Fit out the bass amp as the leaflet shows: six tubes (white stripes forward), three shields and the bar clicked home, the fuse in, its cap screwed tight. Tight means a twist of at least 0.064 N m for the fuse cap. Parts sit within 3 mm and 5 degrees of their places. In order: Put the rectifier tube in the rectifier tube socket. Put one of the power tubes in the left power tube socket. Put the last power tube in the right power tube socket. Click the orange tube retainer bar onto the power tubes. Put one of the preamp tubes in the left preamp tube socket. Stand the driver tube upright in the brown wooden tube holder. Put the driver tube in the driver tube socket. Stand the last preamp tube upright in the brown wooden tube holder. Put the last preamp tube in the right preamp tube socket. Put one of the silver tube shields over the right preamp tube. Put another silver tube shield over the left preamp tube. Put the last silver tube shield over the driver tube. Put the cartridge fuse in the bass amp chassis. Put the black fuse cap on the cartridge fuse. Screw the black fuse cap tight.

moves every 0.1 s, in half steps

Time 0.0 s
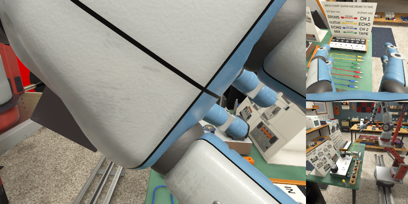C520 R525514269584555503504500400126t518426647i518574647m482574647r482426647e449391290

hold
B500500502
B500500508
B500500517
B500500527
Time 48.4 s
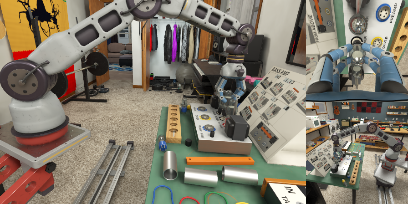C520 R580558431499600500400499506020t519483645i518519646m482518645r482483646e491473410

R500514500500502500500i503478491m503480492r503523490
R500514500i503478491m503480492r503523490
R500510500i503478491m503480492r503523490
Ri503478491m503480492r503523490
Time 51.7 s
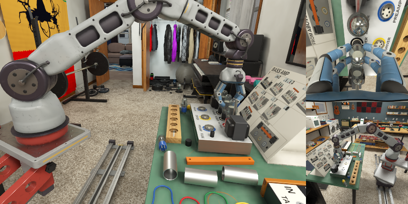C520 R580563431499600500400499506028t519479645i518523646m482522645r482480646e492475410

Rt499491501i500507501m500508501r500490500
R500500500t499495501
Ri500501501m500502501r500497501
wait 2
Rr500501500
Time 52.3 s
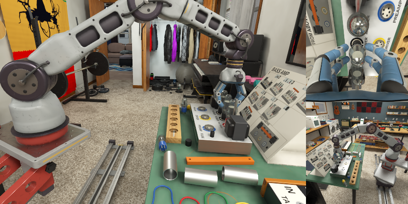C520 R580563431499600500400499506039t518473646i518528647m482528646r482472647e492475410

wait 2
R500478500
R498452501t500498500i500502500m500502500r500498500
R494428494500504500500t500494500i500505500m500505500r500495500
R487424487500510500500
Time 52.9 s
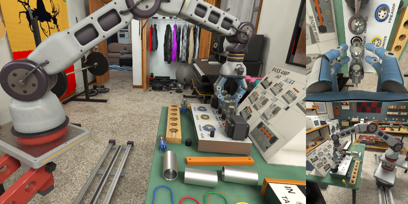C520 R579555430499600500400499507043t518470646i518530647m482529646r482471647e490472410

R471434470501522502500
R458450459501534504500
R453464450501540504500
R457476449501540504500
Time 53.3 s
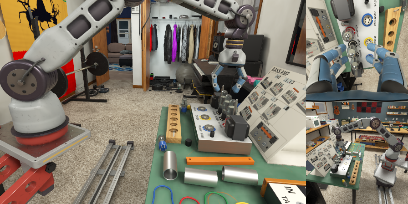C520 R572544423497600501404497527049t518467646i518532647m482532646r482468647e483461405

R460488446501540502500
R463500447501540502500
R465508447501540504500
R467516448501540504500
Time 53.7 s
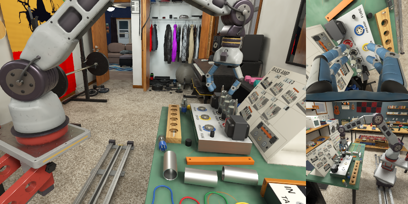C520 R565543412496600503415495553049t518467646i518533647m482532646r482468647e477454399

R469524447501540502500
R472530448501540502500
R473540446501540502500
R473546446501540502500
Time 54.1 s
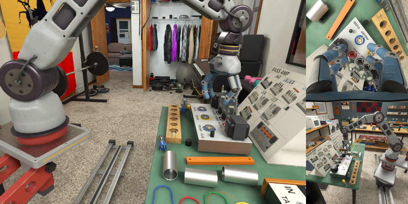C520 R559549401496600505434493575049t518467646i518533647m482532646r482468647e474451394

R471550447501540502500
R472556444501540502500
R470562443500540500500
R469566441500540500500
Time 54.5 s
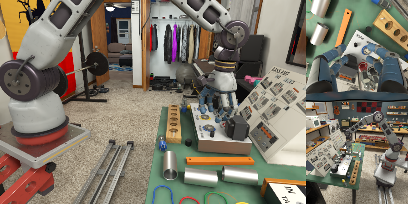C520 R553561390497600507458492590049t518467646i518533647m482533646r482468647e474450388

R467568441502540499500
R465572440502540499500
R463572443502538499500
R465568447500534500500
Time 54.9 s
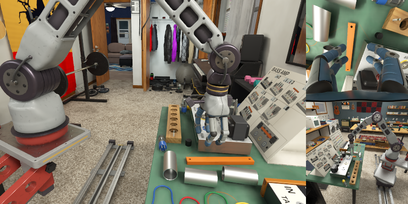C520 R546575378499600509484491598049t518467646i518533647m482533646r482468647e475452381

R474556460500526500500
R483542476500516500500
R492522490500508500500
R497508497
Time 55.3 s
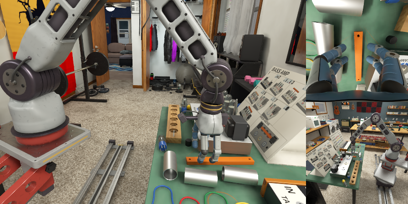C520 R542584372500600510498490599049t518467646i518533647m482533646r482468647e477454377

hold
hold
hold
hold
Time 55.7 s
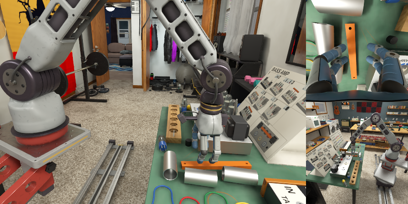C520 R542584372501600510498490600049t518467646i518533647m482533646r482468647e477454377

R507504496494500500500t500503500i500496500m500497500r500504500
R514506491487500498500t500504500i500495500m500495500r500505500
R514510493485500499500t500504500i500495500r500505500
R511510494489500499500t500504500i500496500m500496500r500504500
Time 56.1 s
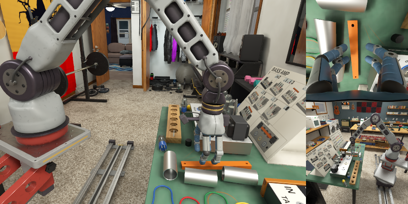C520 R544585371501600503498497600042t518470646i518528647m482529646r482472647e478455379

Ri500496499m500496500r500504499
Rt500508498i500488497m500488497r500512497
R500500500t500501500i500499500m500499500r500501500
Ri500503501r500497501
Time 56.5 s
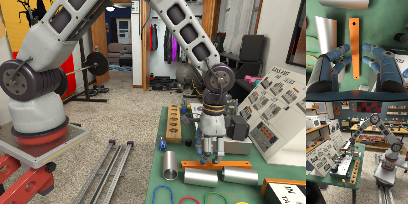C520 R545586370501600501498499600028t518476645i518521645m482521645r482480645e479456379

hold
hold
hold
R501514497498500501500
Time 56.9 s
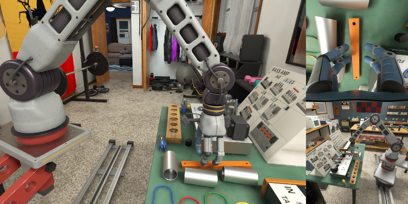C520 R545586370501600501498499600036t518474646i518526647m482525646r482474647e479456379

R503528497
R503534497
R501528497
R500516500
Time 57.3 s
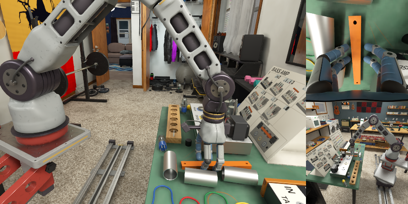C520 R546592370501600500498500600036t518474646i518526647m482525646r482474647e482459379

hold
R498500501
Rt500501500i500498500m500499500r500502500
R500500500t500504500i500495500m500496500r500505500
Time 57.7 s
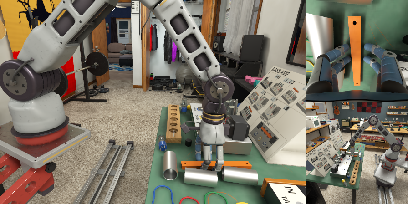C520 R545593370501600500498500600034t518474646i518525647m482525646r482475647e482460379

hold
Rt500504500i500495500m500496500r500505500
Rt500504500i500495500m500496500r500505500
Rt500504500i500495500m500496500r500505500
